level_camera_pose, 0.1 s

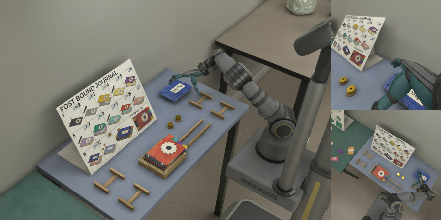R 124 1172 1531, -27 80 -53, -93 -7 37, 81, tips 13 -31 89, 18 110 90, 3 110 91. Base. Camera 1264, 2 64 76, 100 -4 0
R531793633473580447407493537081t500500500i500500500m500500500 B500500500

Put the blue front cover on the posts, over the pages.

R545790646456573447418492557081
